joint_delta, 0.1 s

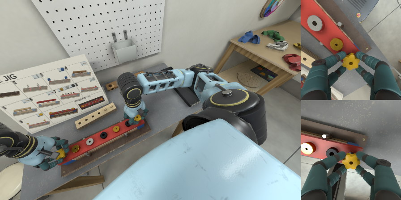R joints 49 49 -61 136 69 -105 166, 319 -142 106, 0 0 -100, 4 -100 0, 21, tips 19 -18 130, 19 19 131, -19 18 131, -19 -17 130. L joints 111 53 -122 123 -88 70 -168, 390 189 106, 0 0 -100, -58 81 0, 20, tips 19 18 131, 19 -18 131, -19 -18 130, -19 19 131. Torso joints 689. Base. Camera 107 -47 578, 43 -37 -82, -64 -76 0

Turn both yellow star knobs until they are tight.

R502497500498501499499485t500504499i500493498m500493498r500507498 L499502499498499499497485t500496499i501507498m501507498r501493498 B500500500
